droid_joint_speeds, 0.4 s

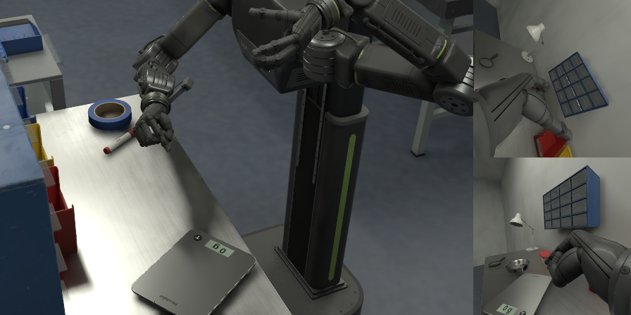R joints 43 10 -62 106 28 -29 62, 439 213 192, -7 87 -49, 78 36 52, 0, tips 18 37 68, 15 40 105, 5 36 63, -8 33 56, -18 32 50. L joints 83 119 -27 136 -90 65 -36, 339 385 518, 91 -42 -8, -37 -87 32, 81, tips 13 10 103, 18 -89 104, 3 -89 105, -11 -90 102, -24 -88 86. Torso joints 695. Camera 890 1387 1104, -37 -71 -60, -90 44 3

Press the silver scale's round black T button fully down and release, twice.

[0.23, -0.36, -0.53, -0.72, 0.05, 0.44, -0.40, 1.00, 0.000, 0.000, 0.000, 0.000, 0.000, 0.000, 0.000, 0.000, 0.000, 0.000, 0.000, 0.000, 0.000, 0.000, 0.000, 0.00, 0.00, 0.00, 0.00, 0.00, 0.00, 0.00, 0.00, 0.000, 0.000, 0.000, 0.000, 0.000, 0.000, 0.000, 0.000, 0.000, 0.000, 0.000, 0.000, 0.000, 0.000, 0.000, 0.000]
